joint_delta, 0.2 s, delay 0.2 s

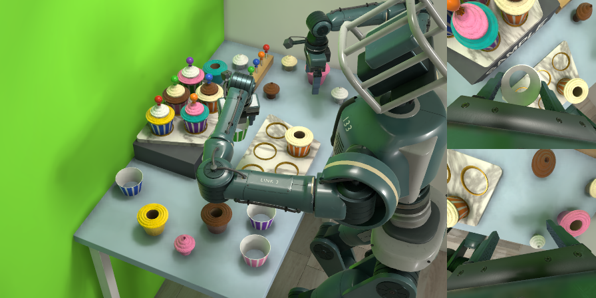R joints 98 87 -98 126 90 -89 9, 333 -365 132, 0 0 -100, 49 -87 0, 99. L joints 86 15 -82 97 78 -80 27, 460 -56 161, 19 -27 -94, -81 -58 0, 74. Torso joints 365. Base. Camera -69 1121 1381, 30 -63 -72, -91 -42 -2

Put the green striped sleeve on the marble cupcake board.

R476547509359489507313500 L481355471427475530481499 T503 B500500500
